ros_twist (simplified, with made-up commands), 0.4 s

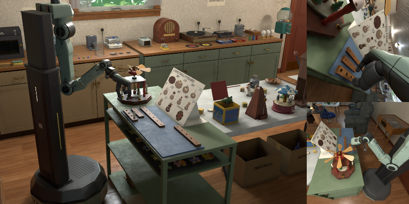R 231 -409 918, -39 -44 -81, 78 -63 -4, 11, tips 19 35 149, 21 78 150, 8 52 89, -13 48 80. Base. Camera -1239 -1982 1772, 69 62 -38, 67 -74 1

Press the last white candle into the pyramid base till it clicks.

twist: {linear: {x: -0.067, y: -0.194, z: -0.062}, angular: {x: -0.30, y: -0.10, z: 0.51}}
gripper: {position: 0.012}
thumb: {thumb_x: 0.000, thumb_y: 0.000, thumb_z: 0.000}
index: {index_x: 0.000, index_y: 0.000, index_z: 0.000}
middle: {middle_x: 0.000, middle_y: 0.000, middle_z: 0.000}
ring: {ring_x: 0.000, ring_y: 0.000, ring_z: 0.000}
cmd_vel: {linear: {x: 0.000, y: 0.000}, angular: {z: 0.000}}
